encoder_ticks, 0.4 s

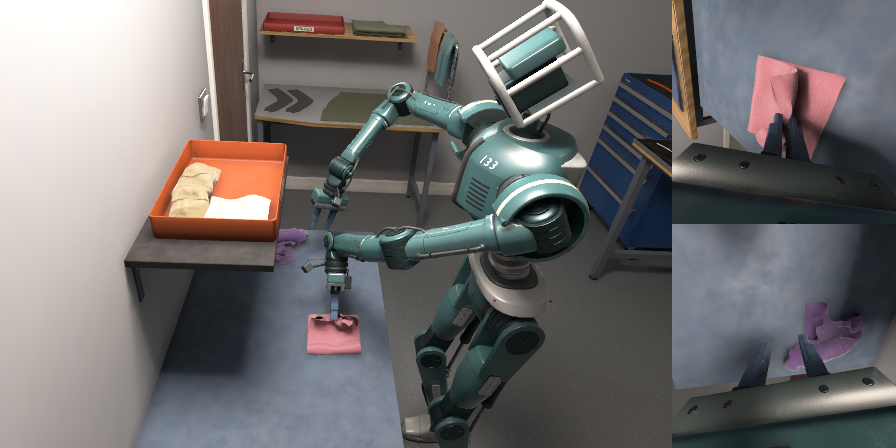R joints 91 56 -126 99 -107 41 -57, 480 -301 126, 27 9 -96, 91 31 28, 40. L joints 60 -17 -112 39 -117 95 -114, 436 28 43, 1 62 -79, -1 -79 -62, 7. Torso joints 493. Base. Camera 506 1023 1028, -5 -83 -56, -100 2 6
3080,2689,616,3175,835,2512,1399,40,2733,1859,778,2486,721,3132,755,7,493,0,0,2048

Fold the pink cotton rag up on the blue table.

3080,2689,616,3175,836,2511,1399,40,2707,1815,766,2401,713,3113,732,8,493,0,0,2048
